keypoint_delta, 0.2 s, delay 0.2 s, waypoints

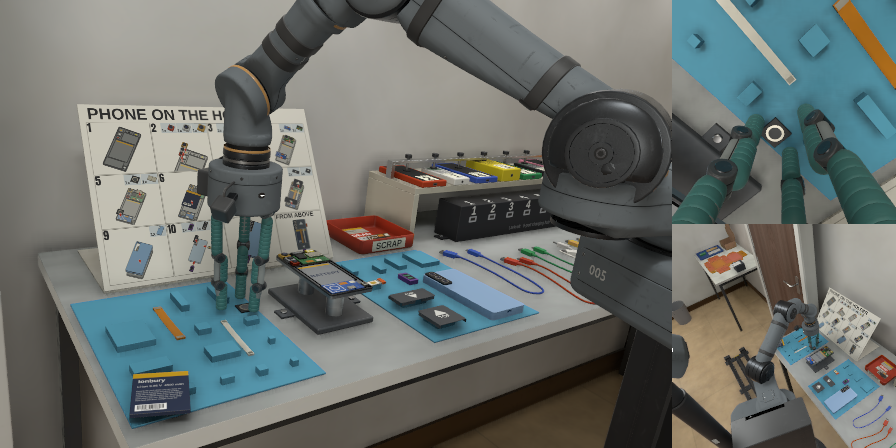R -107 369 777, -1 100 0, -83 0 -55, 38. Base. Camera 390, 3 30 95, 100 -10 0

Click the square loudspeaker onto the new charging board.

R500507500500500500500500500 B500500500
